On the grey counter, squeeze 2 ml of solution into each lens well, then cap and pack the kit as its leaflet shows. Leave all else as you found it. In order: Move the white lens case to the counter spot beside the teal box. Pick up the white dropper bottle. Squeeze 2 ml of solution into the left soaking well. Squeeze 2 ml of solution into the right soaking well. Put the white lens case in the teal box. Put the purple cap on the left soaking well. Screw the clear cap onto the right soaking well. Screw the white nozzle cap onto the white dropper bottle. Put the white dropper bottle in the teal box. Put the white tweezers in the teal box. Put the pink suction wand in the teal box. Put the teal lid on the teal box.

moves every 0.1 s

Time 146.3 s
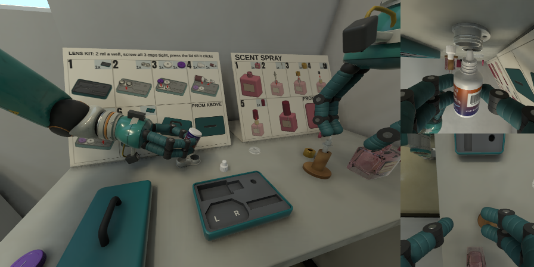C526 R559521295500600500472500596032t500475645i512524647m488524647e627444271 L494538319596527511489500599026t500522645i512479646m488479646e411464275 E486526

hold
hold
hold
hold
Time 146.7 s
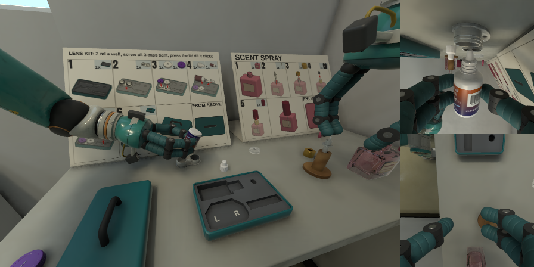C526 R559521295500600500472500596032t500475645i512524647m488524647e627444271 L494538319596527511489500599026t500522645i512479646m488479646e411464275 E486526

hold
hold
hold
hold
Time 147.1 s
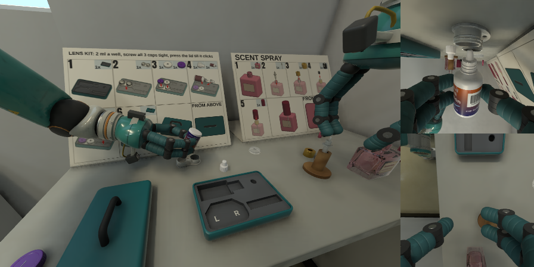C526 R559521295500600500472500596032t500475645i512524647m488524647e627444271 L494538319596527511489500599026t500522645i512479646m488479646e411464275 E486526

hold
hold
hold
hold
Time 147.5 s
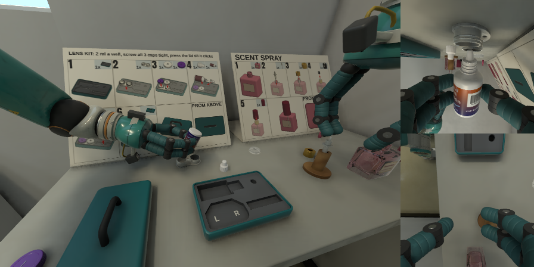C526 R559521295500600500472500596032t500475645i512524647m488524647e627444271 L494538319596527511489500599026t500522645i512479646m488479646e411464275 E486526

hold
hold
hold
hold
